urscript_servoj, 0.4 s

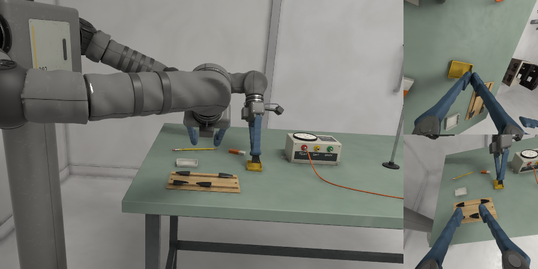R joints 74 39 -76 81 -80 81 -91, 575 -65 163, -13 76 -63, 99 17 0, 42. L joints 60 25 -44 55 -132 98 0, 703 177 58, 12 -52 -85, 21 -82 53, 0. Camera 712 -862 416, -17 94 -29, 98 20 5
servoj([1.2911, 0.6764, -1.3290, 1.4087, -1.3918, 1.4055, -1.5939]) # right
rq_move(169) # right
servoj([1.0521, 0.4339, -0.7735, 0.9581, -2.3116, 1.7098, 0.0044]) # left
rq_move(255) # left

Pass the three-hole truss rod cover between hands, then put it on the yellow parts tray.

servoj([1.0259, 0.4215, -0.7713, 0.9311, -2.3052, 1.6701, -0.0081]) # left
